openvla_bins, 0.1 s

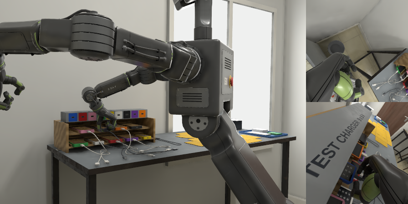R -234 153 1481, -8 98 17, 83 -3 55, 9, tips 16 30 106, 18 64 107, 6 43 68, -10 42 59, -22 40 54. L -403 -7 872, 42 39 82, 64 -77 3, 12, tips 17 -28 106, 17 -66 107, 6 -43 74, -10 -40 66, -22 -39 60. Base. Camera 303, 1 -100 -5

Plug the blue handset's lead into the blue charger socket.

129 126 127 128 126 128 22 128 128 128 128 128 128 128 128 128 128 127 129 129 127 129 128 128 128 128 128 128 31 128 128 128 128 128 128 128 128 128 128 128 128 128 128 128 128 128 128
